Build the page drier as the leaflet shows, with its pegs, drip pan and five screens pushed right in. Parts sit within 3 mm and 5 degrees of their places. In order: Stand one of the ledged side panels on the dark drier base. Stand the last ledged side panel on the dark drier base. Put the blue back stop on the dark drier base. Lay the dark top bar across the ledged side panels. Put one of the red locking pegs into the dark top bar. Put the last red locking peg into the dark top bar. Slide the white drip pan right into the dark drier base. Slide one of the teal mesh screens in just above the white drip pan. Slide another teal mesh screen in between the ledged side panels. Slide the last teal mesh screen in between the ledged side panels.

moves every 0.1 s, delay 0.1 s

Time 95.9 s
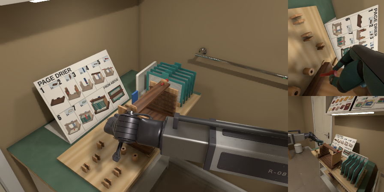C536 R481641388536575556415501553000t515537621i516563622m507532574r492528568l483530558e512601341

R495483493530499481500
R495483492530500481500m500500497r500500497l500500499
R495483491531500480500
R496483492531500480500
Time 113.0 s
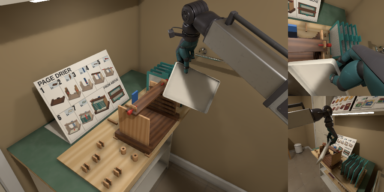C536 R546601433513590459490543590000t515540622i523555621m507554623r493529564l483531556e560552410

R525539476486536504500
R523537477487536504500
R521536479488536504500
R519534480488536504500
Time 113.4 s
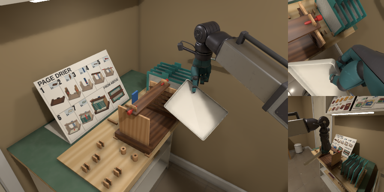C536 R555617423480581445531559575000t515540622i523555621m507554623r493529564l483531556e572566407

R517533480487536504500
R517533480487536503500
R517532480487535502500
R516531480486535502500
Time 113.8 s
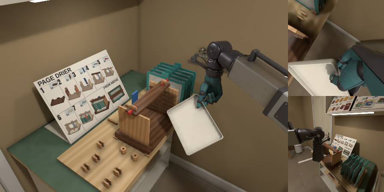C536 R561630414448569450558572539000t515540622i523555621m507554623r493529564l483531556e584579403

R515529481486535502500
R512527485487534502500
R509523488488532501500
R504517493490526501500
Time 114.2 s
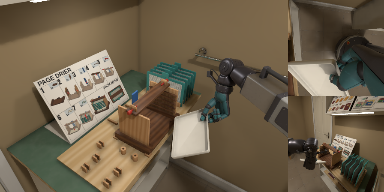C536 R565640409427560467564577500000t515540622i523555621m507554623r493529564l483531556e593588399

R501511497493520501500
R500506500496511501500
hold
hold
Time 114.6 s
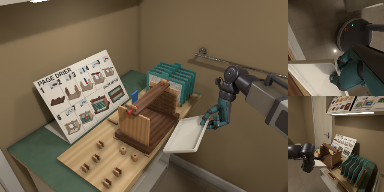C536 R566644408420557480560577478000t515540622i523555621m507554623r493529564l483531556e598594397

hold
R498503505498498501500
R496506510497498503500
R493507512497498504500
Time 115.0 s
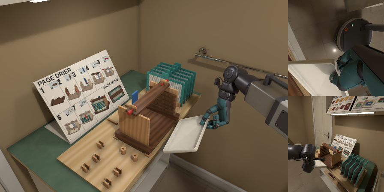C536 R565645409419555478559577477000t515540622i523555621m507554623r493529564l483531556e598596400

R491506511498499503500
R489504510500500502500
R488503509501500502500
R492502507
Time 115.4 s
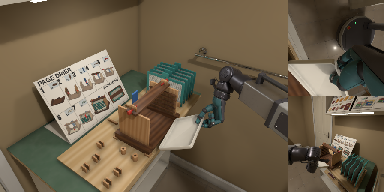C536 R561647413418552476557579477000t515540622i523555621m507554623r493529564l483531556e596598404

R498502506500501501500
R501502505500501502500
R501502504501501502500
R499502502501502501500
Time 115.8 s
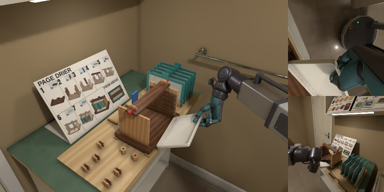C536 R560648415417550477555580477000t515540622i523555621m507554623r493529564l483531556e596599406

R497502499501504501500i499497499r499500499
R496502498501505502500
R496502497501505502500
R496501498500504501500
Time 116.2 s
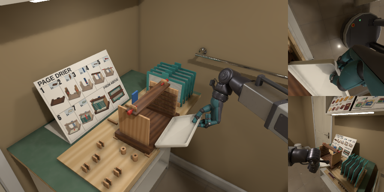C536 R559649415414549483551582475000t515540622i523555621m507554623r492529564l483531556e596600403

R495502498500504501500
R494504500502503503500
R493507502503502505500
R492508503504501506500
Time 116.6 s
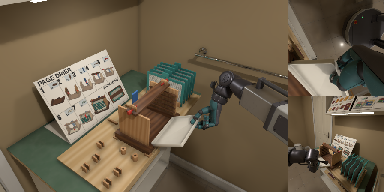C536 R556651415412546488547584475000t515540622i523555621m507554623r492529564l483531556e596602401

R492508503504501506500
R495505502
hold
hold
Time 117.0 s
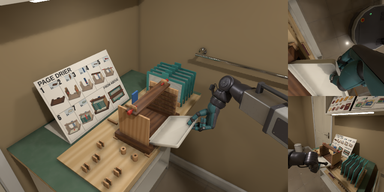C536 R554653416410542490543588477000t515540622i523555621m507554623r492529564l483531556e597605400

hold
R495508503503501505500
R490515505506501510500
R488519507508501513500
R488519508509500513500
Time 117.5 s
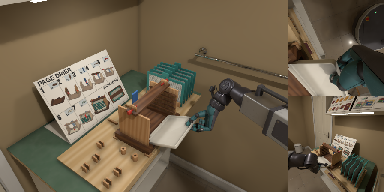C536 R552655417407536492537591481000t515540622i523555621m507554623r492529564l483531556e597609399

R487520509509500513500
R486520509508501513500
R485519510508501512500
R485517510508501510500t500507497i500497499m499494497l500500501
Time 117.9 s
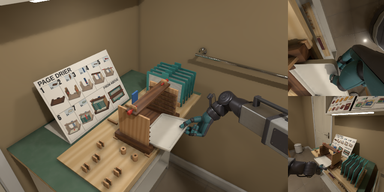C536 R546663420402519496519598492000t515540622i523555621m507554623r492529564l483531556e599621398

R490511507505500506500t500502499i500499500m499498499r500500499l500500501
Rt500499500i500501500m500501500r501500500l501500500
Rr501500500l501500500
R500500501t500499500i500501500m501501500r499500500
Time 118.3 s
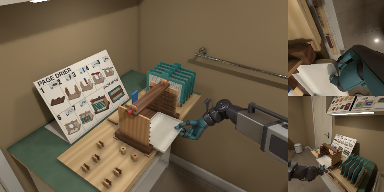C536 R542667423400509497509600499002t515538622i523556621m507556623r493529564l483531556e598628398

Rt500499500i500501500m500501500r499500500
Rt500497500i500503500m500503500
Rt500492500i500509501m500508500r500500503l500500503
Rt500489500i500515501m500512499r500501507l500500508
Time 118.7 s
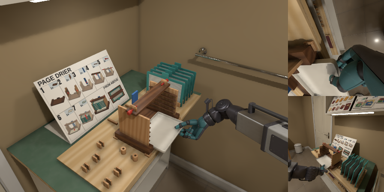C536 R542667423400509497509600499006t515537622i523558621m507558623r492529565l483530556e598628398

Rt500489500i500515501m499511499r500501505l500500507
Rm499507500l499501509
Rr499501503
R501500500i500500501l500501505
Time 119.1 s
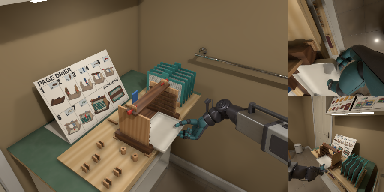C536 R542667423400509497509600499032t515525622i523574622m506570623r492530571l482530565e598628398

R504498497i500498500r499501503l500502504
R508495493499500500500i500497500r500501503l501501502
R510494484496500495500i500497500r500501503l501501502
R509495477493500490500l501501502
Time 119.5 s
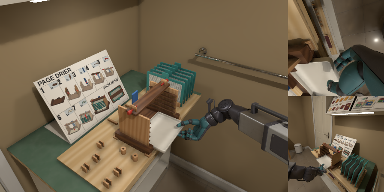C536 R545666421401510497510599498032t515524622i523572623m506571623r492531576l481532569e600627397

R500496473493500489500r500500502
R492497473494500490500
R488496474495500492500
R489495477495499494500
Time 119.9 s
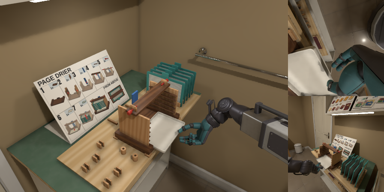C536 R544664408403525496525596488031t515524622i523571623m506571623r492532578l482532571e595619388

R493488486497499496500
R495482497
R490487506
R482495513
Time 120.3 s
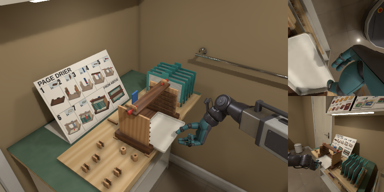C536 R541659405404529495529595486031t515524622i523571623m506571623r492532578l482532571e592614386

R478500516
R477500516
R478500515
R479500515
